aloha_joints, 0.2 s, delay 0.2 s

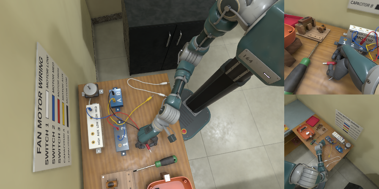R joints -1 8 -27 98 -14 -52 72, 501 -10 6, 23 43 -87, 88 -47 0, 10, tips 17 29 106, 18 64 108, 6 43 74, -10 40 66, -21 39 59. Torso joints 825. Base. Camera 578 -34 865, -25 -22 -94, -77 64 6
[-0.016, 0.136, -0.467, 1.719, -0.238, -0.915, 1.252, 0.10, 0.017, 0.029, 0.106, 0.018, 0.064, 0.108, 0.006, 0.043, 0.074, -0.010, 0.040, 0.066, -0.021, 0.039, 0.059, 0.825, 0.000, 0.000, 0.000]

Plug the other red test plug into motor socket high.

[0.003, 0.153, -0.504, 1.686, -0.271, -0.919, 1.332, 0.10, 0.017, 0.029, 0.106, 0.018, 0.065, 0.108, 0.006, 0.043, 0.074, -0.011, 0.040, 0.066, -0.021, 0.039, 0.060, 0.824, 0.000, 0.000, 0.000]
